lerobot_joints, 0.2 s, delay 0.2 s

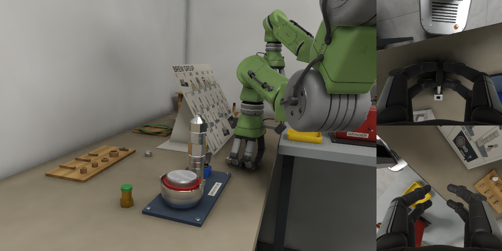R joints 35 -19 76 61 107 163 98, 404 -425 170, 0 0 -100, 90 -43 0, 31, tips 18 -23 146, 18 24 147, -18 24 147, -18 -24 147. L joints -46 -26 42 86 135 126 94, 298 -30 0, 0 0 -100, -4 100 0, 7, tips 19 12 129, 18 -10 129, -18 -11 129, -18 12 130. Torso joints 796. Base. Camera -9 682 287, 57 -79 -22, -81 -59 3
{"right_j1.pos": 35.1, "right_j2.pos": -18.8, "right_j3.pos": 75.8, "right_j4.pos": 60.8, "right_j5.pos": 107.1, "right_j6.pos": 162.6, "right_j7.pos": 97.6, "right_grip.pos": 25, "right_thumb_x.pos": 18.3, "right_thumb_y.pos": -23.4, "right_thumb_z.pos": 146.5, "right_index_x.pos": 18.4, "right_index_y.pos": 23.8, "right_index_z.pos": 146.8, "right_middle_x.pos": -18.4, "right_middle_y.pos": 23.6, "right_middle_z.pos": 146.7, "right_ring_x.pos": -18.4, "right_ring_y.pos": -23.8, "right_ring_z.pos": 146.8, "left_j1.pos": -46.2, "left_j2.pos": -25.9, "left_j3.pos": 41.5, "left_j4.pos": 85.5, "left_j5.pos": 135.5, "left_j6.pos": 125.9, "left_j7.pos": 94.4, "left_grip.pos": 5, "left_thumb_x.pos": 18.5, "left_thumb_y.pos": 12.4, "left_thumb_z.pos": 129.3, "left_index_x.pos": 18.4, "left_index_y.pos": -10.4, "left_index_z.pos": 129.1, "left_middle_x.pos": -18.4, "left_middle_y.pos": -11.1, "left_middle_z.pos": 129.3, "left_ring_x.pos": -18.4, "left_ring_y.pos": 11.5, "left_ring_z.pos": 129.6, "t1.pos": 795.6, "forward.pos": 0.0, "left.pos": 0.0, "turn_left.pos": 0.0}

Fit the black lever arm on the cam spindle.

{"right_j1.pos": 35.1, "right_j2.pos": -18.8, "right_j3.pos": 75.8, "right_j4.pos": 60.8, "right_j5.pos": 107.1, "right_j6.pos": 162.6, "right_j7.pos": 97.6, "right_grip.pos": 25, "right_thumb_x.pos": 18.2, "right_thumb_y.pos": -23.6, "right_thumb_z.pos": 146.5, "right_index_x.pos": 18.4, "right_index_y.pos": 23.7, "right_index_z.pos": 147.0, "right_middle_x.pos": -18.4, "right_middle_y.pos": 23.3, "right_middle_z.pos": 146.6, "right_ring_x.pos": -18.4, "right_ring_y.pos": -23.7, "right_ring_z.pos": 146.8, "left_j1.pos": -46.3, "left_j2.pos": -27.1, "left_j3.pos": 44.4, "left_j4.pos": 86.3, "left_j5.pos": 132.8, "left_j6.pos": 130.2, "left_j7.pos": 91.7, "left_grip.pos": 0, "left_thumb_x.pos": 18.5, "left_thumb_y.pos": 7.8, "left_thumb_z.pos": 126.2, "left_index_x.pos": 18.4, "left_index_y.pos": -2.6, "left_index_z.pos": 125.2, "left_middle_x.pos": -18.4, "left_middle_y.pos": -2.9, "left_middle_z.pos": 124.5, "left_ring_x.pos": -18.4, "left_ring_y.pos": 2.8, "left_ring_z.pos": 125.5, "t1.pos": 795.7, "forward.pos": 0.0, "left.pos": -0.1, "turn_left.pos": 0.0}
